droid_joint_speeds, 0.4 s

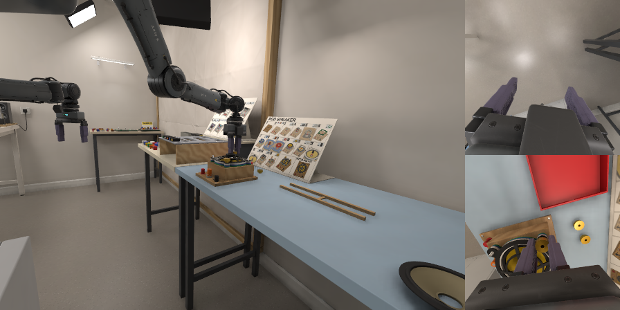R joints 23 11 30 62 55 -86 63, 442 -547 900, 0 0 -100, 51 -86 0, 24. L joints 0 0 -11 99 3 -99 8, 429 180 926, 0 0 -100, 0 -100 0, 94. Torso joints 606. Camera -510 -545 1055, 98 0 -18, 1 -100 4

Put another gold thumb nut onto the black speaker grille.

[0.36, -0.10, 0.39, -0.29, 0.69, 0.46, 1.08, 1.00, 0.00, 0.00, 0.00, 0.00, 0.00, 0.00, 0.00, 0.00, 0.000]
